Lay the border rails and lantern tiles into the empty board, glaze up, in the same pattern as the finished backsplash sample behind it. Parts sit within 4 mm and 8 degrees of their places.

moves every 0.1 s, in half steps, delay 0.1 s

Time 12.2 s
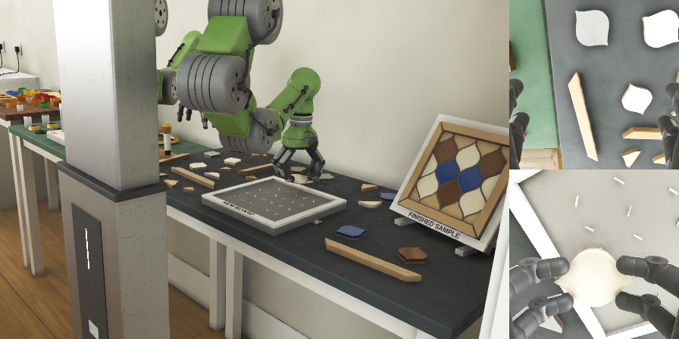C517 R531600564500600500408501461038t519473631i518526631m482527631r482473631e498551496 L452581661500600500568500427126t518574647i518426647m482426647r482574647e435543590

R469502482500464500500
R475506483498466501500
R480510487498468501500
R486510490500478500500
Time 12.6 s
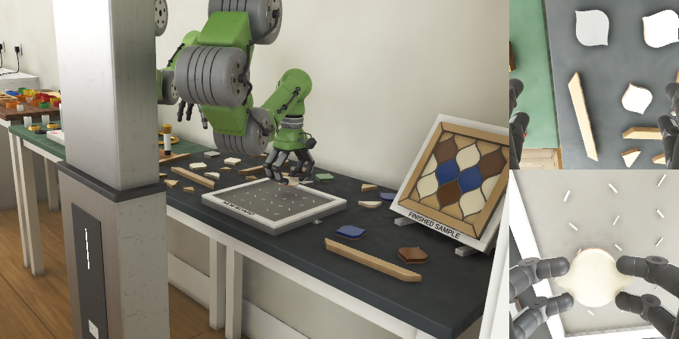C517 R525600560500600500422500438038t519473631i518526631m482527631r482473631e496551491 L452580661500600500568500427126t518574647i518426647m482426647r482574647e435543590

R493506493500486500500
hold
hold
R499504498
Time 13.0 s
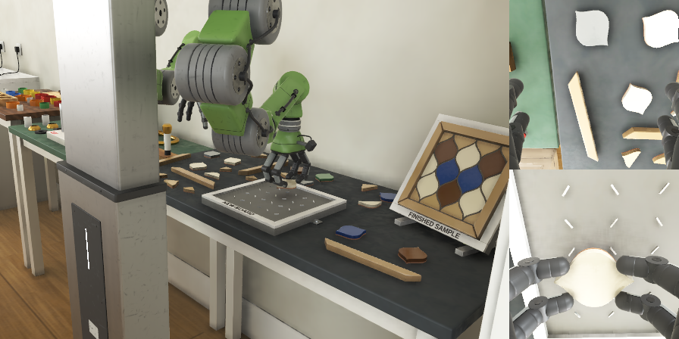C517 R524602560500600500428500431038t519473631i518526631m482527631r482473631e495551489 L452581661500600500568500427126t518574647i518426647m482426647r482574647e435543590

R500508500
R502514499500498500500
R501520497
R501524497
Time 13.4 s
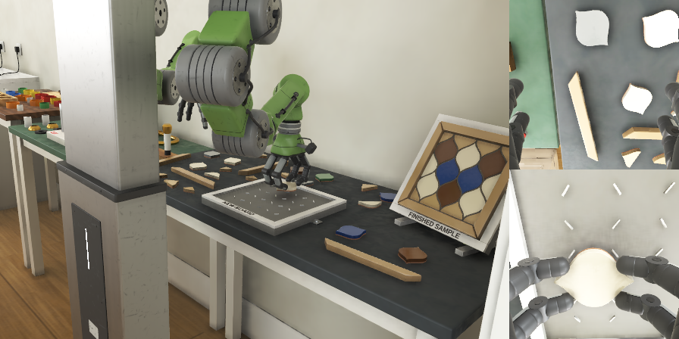C517 R524604560500600500428500430038t519473631i518526631m482527631r482473631e495551489 L452580661500600500568500427126t518574647i518426647m482426647r482574647e435543590

R499522498
R499516498
R499510498
R499506498
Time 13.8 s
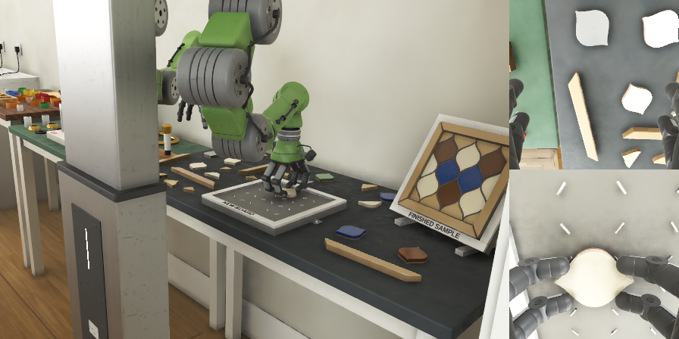C517 R524609560500600500428500430038t519473631i518526631m482527631r482473631e495553489 L452581661500600500568500427126t518574647i518426647m482426647r482574647e435543590

R501502497502500499500
hold
hold
Rt500504498i500493497m500493497r500507497
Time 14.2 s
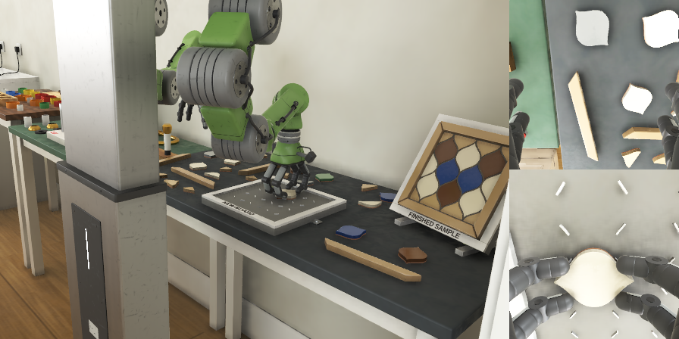C517 R524609560500600500428500430038t519473631i518526631m482527631r482473631e495554489 L452581661500600500568500427126t518574647i518426647m482426647r482574647e435543590

R499498498t500501499i500498499m500498499r500503499
Rt500499500i500501500m500501500r500499500
Rt500498500i500502500m500502500
Rt500497500i500503500m500503500r500497500
Rt500496500i500505500m500505500r500496500
hold
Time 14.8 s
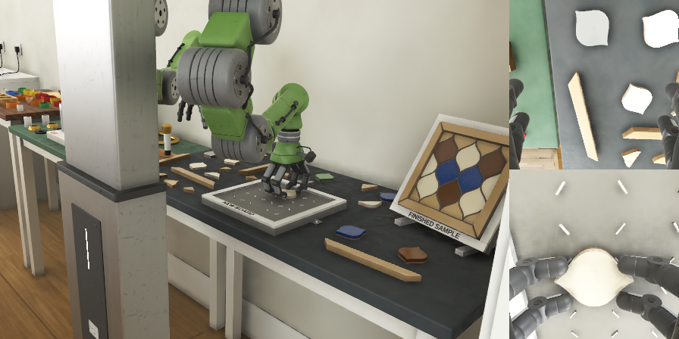C517 R524609560500600500428500430041t519471630i518528631m482528631r482472631e495554489 L452580661500600500568500427126t518574647i518426647m482426647r482574647e435543590

Rm500502500
R501498497
R501486497
R498474501
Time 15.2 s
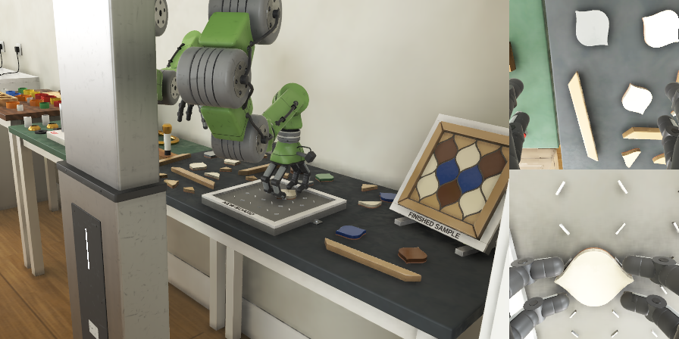C517 R524609560500600500428500430048t519468630i518532631m482531631r482469631e495554489 L452581661500600500568500427126t518574647i518426647m482426647r482574647e435543590

R492458510500494500500
R485452522500488500500
R477466541500484500500
R467486560500482500500
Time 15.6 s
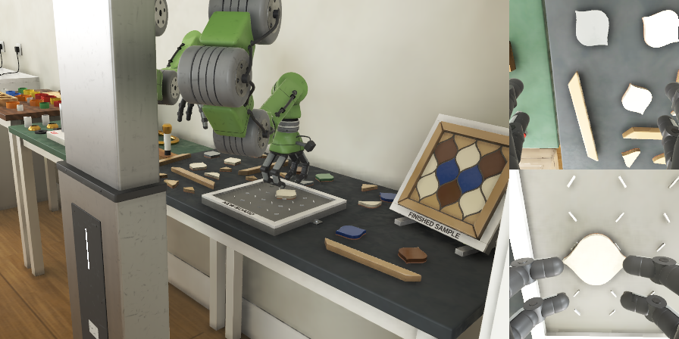C517 R523601562501600500431501428048t519468630i518532631m482531631r482469631e496551491 L452580661500600500568500427126t518574647i518426647m482426647r482574647e435543590

R457496576500480500500
R455500585501480502500
R453500588501480502500
R453500588501480502500
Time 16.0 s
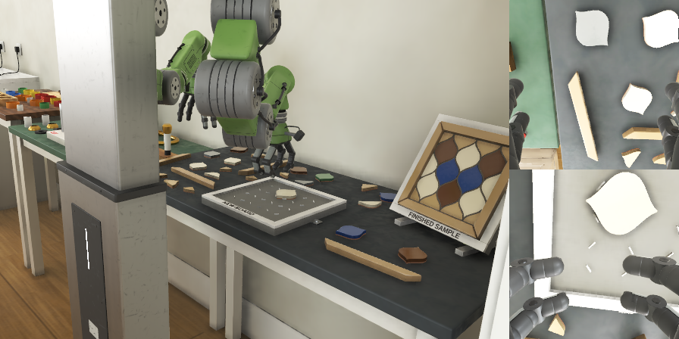C517 R515600577500600500442500419048t519468630i518532631m482531631r482469631e498550503 L452581661500600500568500427126t518574647i518426647m482426647r482574647e435543590

R452510587503480501500
R455522585503480501500
R462526573503480501500
R470520556503482501500
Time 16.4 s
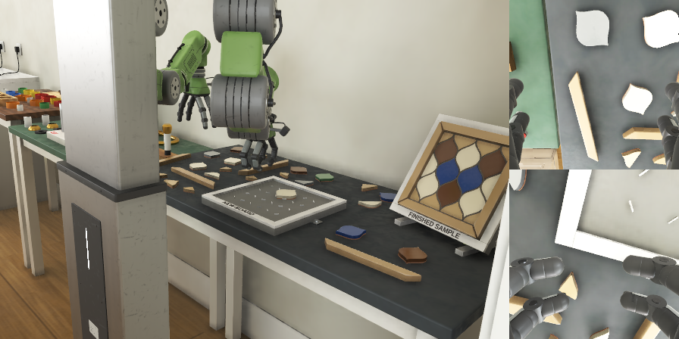C517 R505602596500600499454499411048t519468630i518532631m482531631r482469631e498550520 L452581661500600500568500427126t518574647i518426647m482426647r482574647e435543590

R481514534503488501500
R491506515503492501500
R498502504
hold
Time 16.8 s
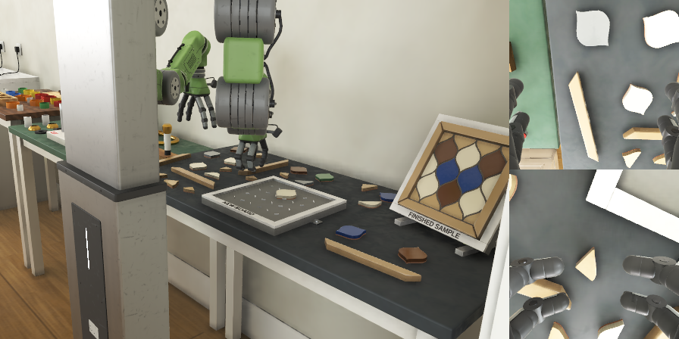C517 R500606605500600499464500407048t519468630i518532631m482531631r482469631e497549528 L452581661500600500568500427126t518574647i518426647m482426647r482574647e435543590

hold
hold
Rt500505501i500495500m500494500r500506500
Rt500511501i500489500m500488500r500512500
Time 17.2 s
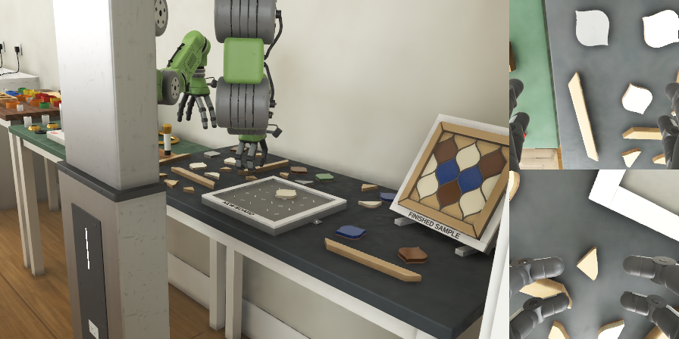C517 R500606605500600500464500407048t519468630i518532631m482531631r482469631e497550528 L452581661500600500568500427126t518574647i518426647m482426647r482574647e435543590

Rt500511500i500488500m500488500r500512500
Rt500509500m500492500r500508500
Rt500500498i500497498m500498498r500502498
Rt500496500i500498500m500498500r500502500
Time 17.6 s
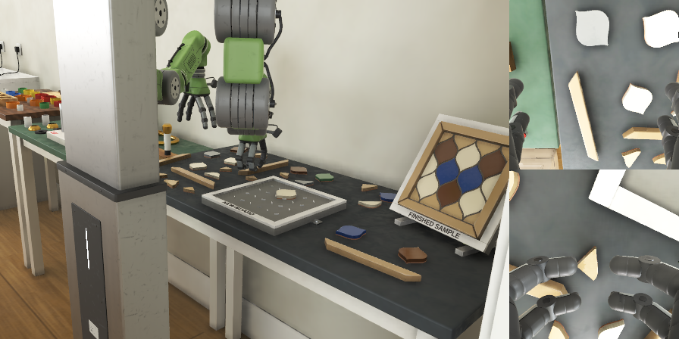C517 R500606605500600500464500407024t519480631i518520631m482520631r482480631e497550528 L452581661500600500568500427126t518574647i518426647m482426647r482574647e435543590

R499498498t499500500i500497500m500497500r500503500
Rt500504501
Rt500506500i500497500
Rt500502499i500498499m500498499r500502499
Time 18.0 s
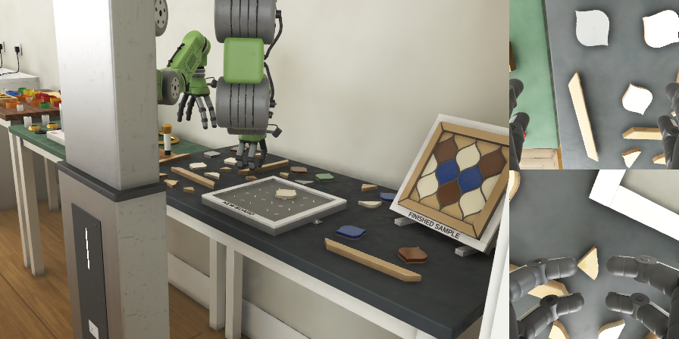C517 R500606605500600500464500407022t518480631i518518631m482517631r482483631e497549528 L452581661500600500568500427126t518574647i518426647m482426647r482574647e435543590

Rt500503499i500495498m500494498r500506498
Rt500499500i500499500m500499500r500501500
Rt500502499i500497499m500497499r500503499
Rt500501500i500502501m500503501r500497501
hold
Rt500500501
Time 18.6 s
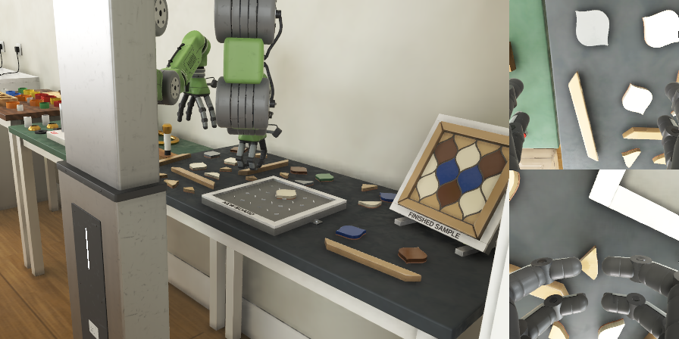C517 R500606605500600500464500407015t518483630i518514630m482514630r482486630e497550528 L452581661500600500568500427126t518574647i518426647m482426647r482574647e435543590

R501502497
R501506497
R502512499
R500518500
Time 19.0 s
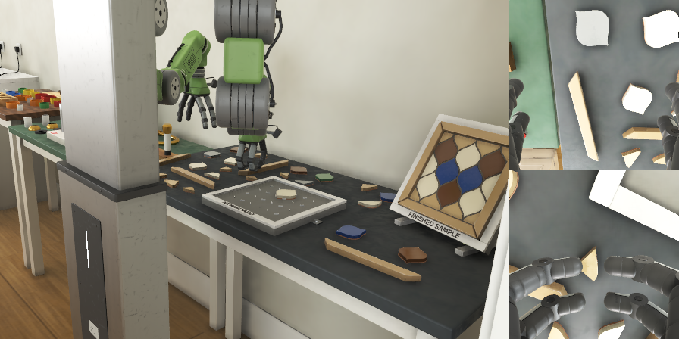C517 R500606605500600500464500407017t518483631i518516630m482516630r482484630e497550528 L452581661500600500568500427126t518574647i518426647m482426647r482574647e435543590

R500524500
R501526497
R501522497
R501516497
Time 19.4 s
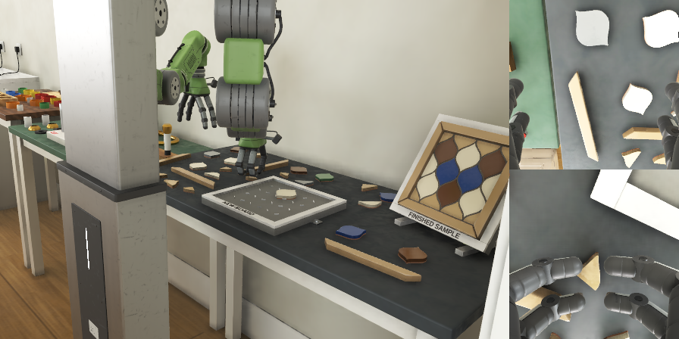C517 R500611606500600500464500407017t518483631i518516630m482516630r482484630e497552529 L452581661500600500568500427126t518574647i518426647m482426647r482574647e435543590

R501508497
hold
hold
R499498498
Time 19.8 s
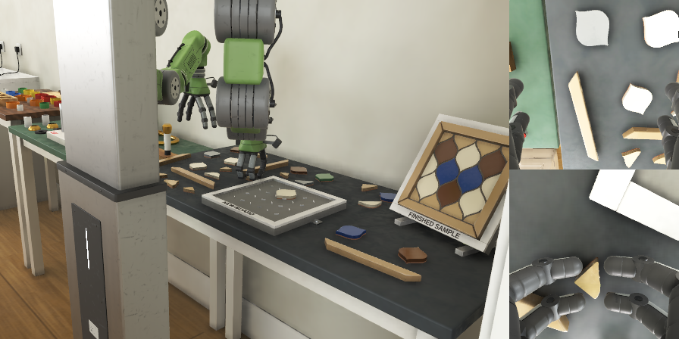C517 R500614606500600500464500407017t518483631i518516630m482516630r482484630e497553528 L452581661500600500568500427126t518574647i518426647m482426647r482574647e435543590

hold
Rt500506500i500495500m500495500r500505500
hold
Rr500505500
Rt500504500i500495500m500495500r500505500
Rt500503500i500495500m500495500r500505500
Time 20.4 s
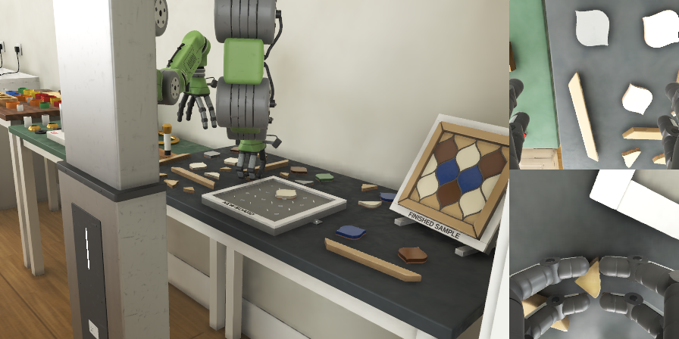C517 R500614606500600500464500407007t518489631i518512630m482512630r482488630e497553528 L452581661500600500568500427126t518574647i518426647m482426647r482574647e435543590

Rt500503500m500495500r500505500
Rt500499499i500499499m500499499r500501499
Rt500501498i500496497m500496497r500504497
Rt500504497i500493496m500493495r500507495
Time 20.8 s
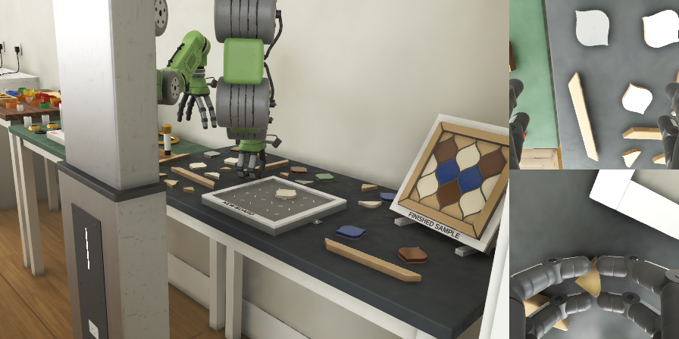C517 R500614606500600500464500407004t518490631i518509631m482510631r482490631e497553528 L452581661500600500568500427126t518574647i518426647m482426647r482574647e435543590

Rt500505497i500493496m500492495r500509495
R501492497
R501480497
R503464493500506500500
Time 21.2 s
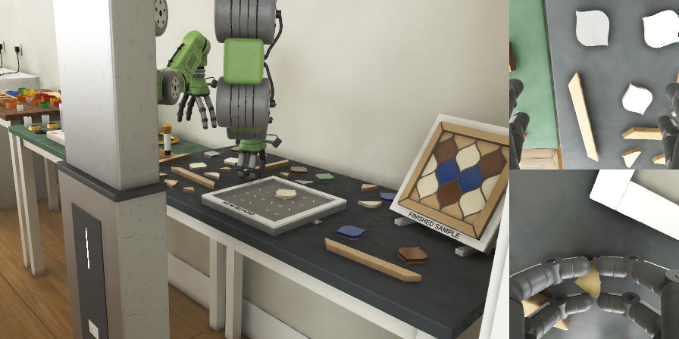C517 R500613606500600500464500407003t518490631i518509630m482510631r482490631e497552528 L452581661500600500568500427126t518574647i518426647m482426647r482574647e435543590

R509452485500514500500
R519450471500524500500
R531456456500532500500
R542468444500536500500
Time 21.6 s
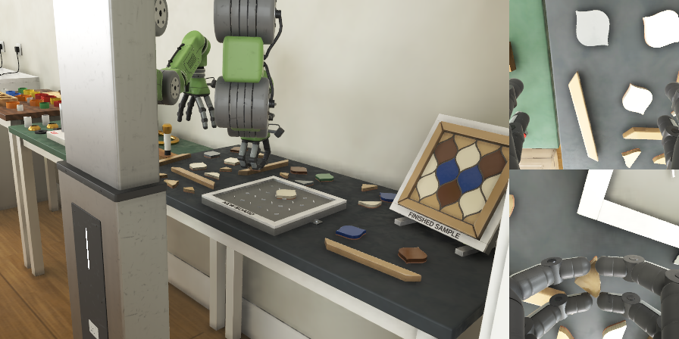C517 R503603602500600501453501412003t518490631i518509630m482510631r482490631e498550526 L452581661500600500568500427126t518574647i518426647m482426647r482574647e435543590

R547480436498538501500
R550490431498538501500 L501498497
R552496430497538499500
R552500430497538499500
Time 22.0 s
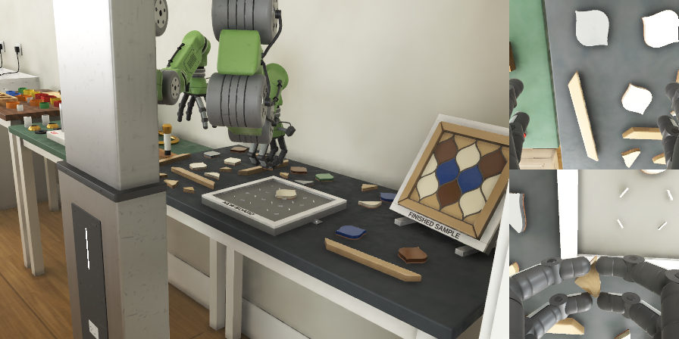C517 R513600589500600501431501428003t518490631i518509630m482510631r482490631e500551515 L452581661500600500568500427126t518574647i518426647m482426647r482574647e435543590

R553500432499538498500
R552500430500538500500
R552500430498538501500
R552502430497538499500e494498458
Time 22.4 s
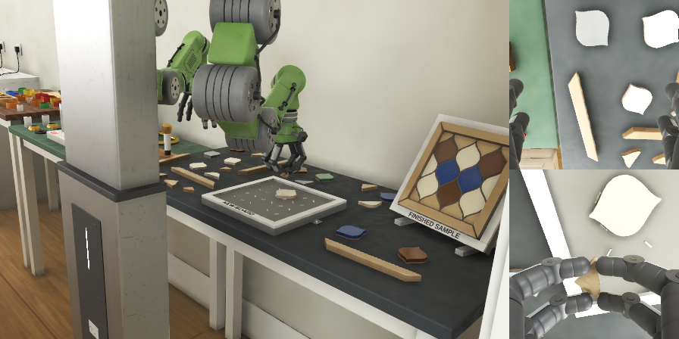C517 R524599575500600501414500450003t518490631i518509630m482510631r482490631e500553504 L452581661500600500568500427126t518574647i518426647m482426647r482574647e435543590

R552502430499538498500e492498462
R550500431499538498500e490500466
R550500431497536499500e489502472
R548504438497536499500e490500478
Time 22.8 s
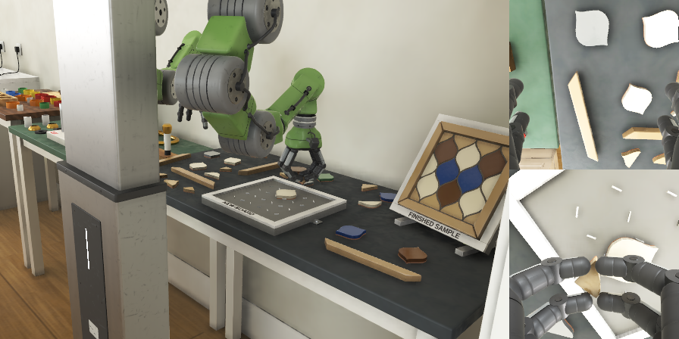C517 R535599561500600501403500475003t518490631i518509630m482510631r482490631e498553495 L452581661500600500568500427126t518574647i518426647m482426647r482574647e435543590

R540512448499534498500
R528512463499528498500
R515508478500518500500
R505504490500510500500
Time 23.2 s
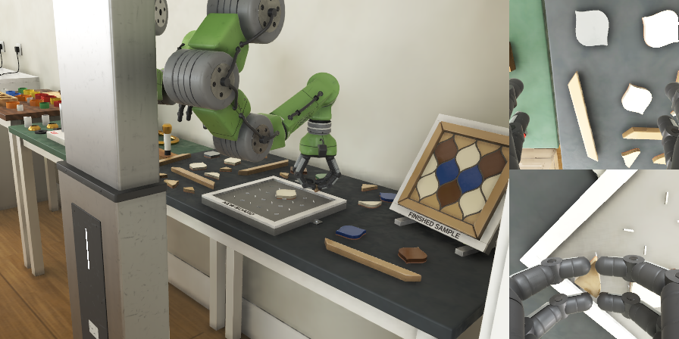C517 R543601551500600500400500497003t518490631i518509630m482510631r482490631e496554492 L452581661500600500568500427126t518574647i518426647m482426647r482574647e435543590

hold
hold
hold
R500504500
R502508499
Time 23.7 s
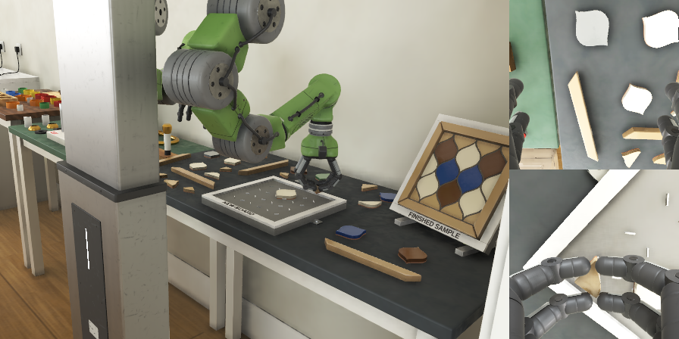C517 R543602551500600500400500500003t518490631i518509630m482510631r482490631e496554491 L452581661500600500568500427126t518574647i518426647m482426647r482574647e435543590

R502514499500502500500
R500520500
R499524498
R499522498
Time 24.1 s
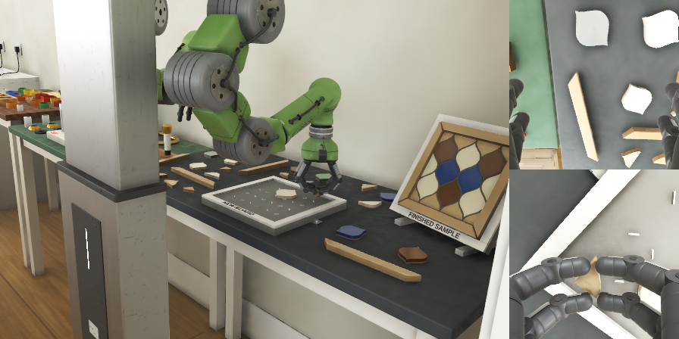C517 R543605551500600500400500501003t518490631i518509630m482510631r482490631e496556492 L452581661500600500568500427126t518574647i518426647m482426647r482574647e435543590

R499516498
R499512498
hold
hold
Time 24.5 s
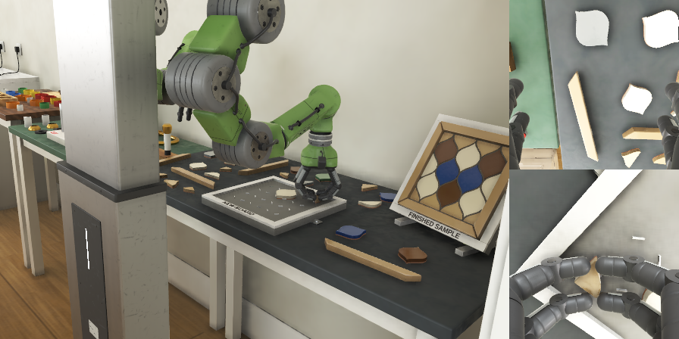C517 R543609551500600500400500501003t518490631i518509630m482510631r482490631e496557491 L452581661500600500568500427126t518574647i518426647m482426647r482574647e435543590

hold
Rt500502498i500496498m500495497r500505497 Lt500494500i500506500m500506500r500494500
Rt500501500i500499500m500499500r500501500 L499496498t500489500i500511500m500511500r500489500
R501498497t500499500i500501500m500501500r500499500 Lt500488500i500512500m500512500r500488500
R501496497t500498500i500502500m500502500r500498500 L501498497500502500500t500491500i500511500m500511500r500489500
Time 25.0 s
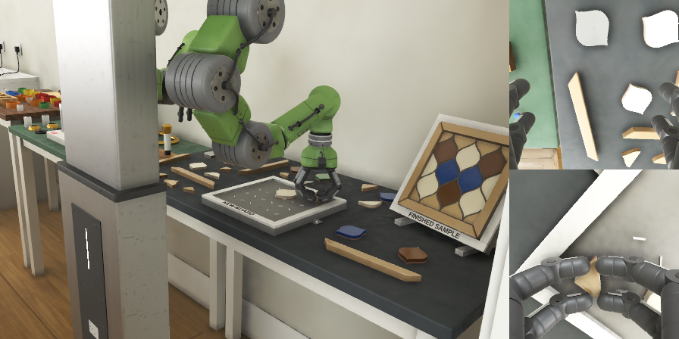C517 R543609551500600500400500501004t518490631i518509630m482510631r482490631e496557491 L452580661500600500568500427116t518566647i518434647m482434647r482566647e435543590

R499486498t500497500i500503500m500503500r500497500 L502502496500510500500t500493500i500511500m500511500r500489500
R500474500500502500500t500494500i500507500m500506500r500493500 L505506497500522500500t500495500i500511500m500511500r500489500
R506460506500510500500t500490501i500511500m500510500r500489500 L511510495500530500500t500495500i500511500m500511500r500489500
R515454512500518500500t500492500r500491500 L517512493500536500500t500494500i500511499m500511499r500489499
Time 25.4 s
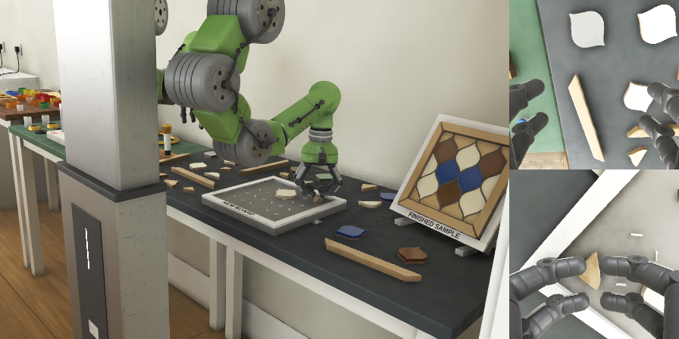C517 R543605551500600500400500502012t518485631i518514630m482514631r482486631e496556492 L453581661500600500560500420093t518557647i518447647m482447647r482553647e435543590

R529466526500528500500 L519514492502538499500t500493499i500511494m500511494r500489494
R542486539500534500500 L519514492502538499500t500492500i500512490m500512490r500488490
R553496549500536500500 L522516493500538500500t500491499i500513485m500513485r500487485
R558498553500536500500 L522516493500538500500t500491495i500504493m500504493r500496493
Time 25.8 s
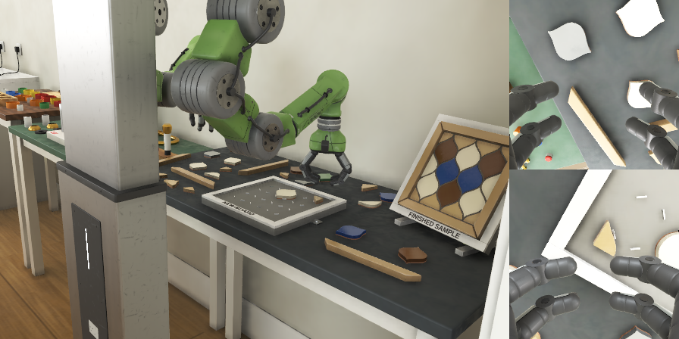C517 R550600558500600500403500523027t518479631i518521630m482521631r482479631e502554498 L457584659500600500536500407070t518548647i518462640m482462640r482538640e436545589

R559498554500538500500 L522516493500538500500t500491491i500503493m500503493r500497493
R557498554502538499500 L519516492500538500500t500491489i500501497m500501497r500499497
R557498554502536499500 L521516491500538500500t500495493
R558498555502536499500 L519514492500538500500t500497495
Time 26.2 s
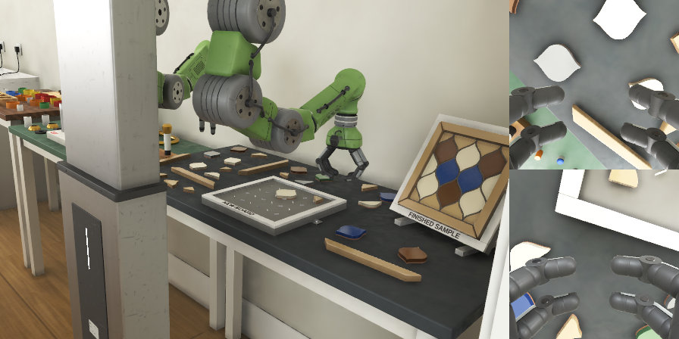C517 R563600570499600499413500549027t518478631i518521630m482521631r482479631e513554511 L462588659500600500508500400052t518536637i518468631m482468631r482532631e437546588

R559498554502538499500 L521514491499538498500t500497496
R559500554502538499500 L522516493499536498500t500496497i500501500m500501500r500499500
R559510554502536499500 L522516493500536500500t500498501i500505499m500505499r500495499
R558522553502536496500 L521514491500538500500t500501501i500501500m500501500r500499500
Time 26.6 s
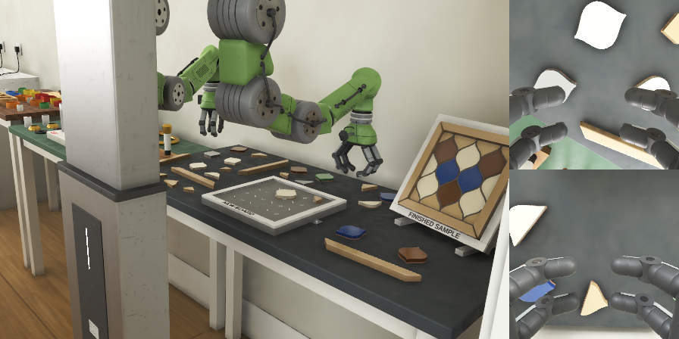C517 R576600582499600499429500570027t518478631i518521630m482521631r482479631e524551524 L466592657500600500481500402047t518532632i518469631m482469631r482531631e438547588

R550524546502534496500 L519514492502538499500t500500499i500499500m500499500r500501500
R537520535503532498500 L519516492502538499500
R521512522502524499500 L519516492500538500500t500499497
R511508510502514499500 L521514491500538500500e507498503
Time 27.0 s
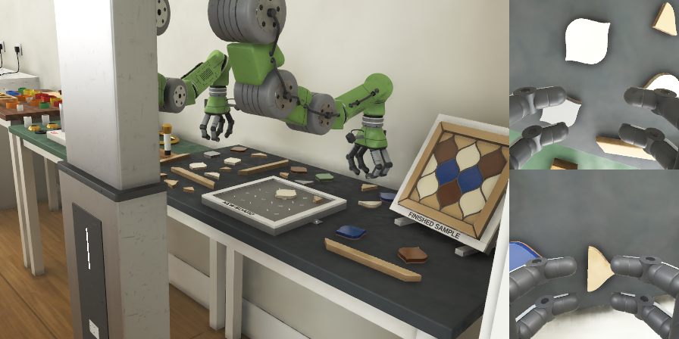C517 R585605591500600499448500585027t518478631i518521630m482521631r482479631e533548533 L471596656500600500454500411047t518532632i518469630m482469630r482531630e439548587

L521514491500538500500e507496500
L521514491500538500500e507500500
L520516494500538500500e507502503
L522516493499538498500e507502503
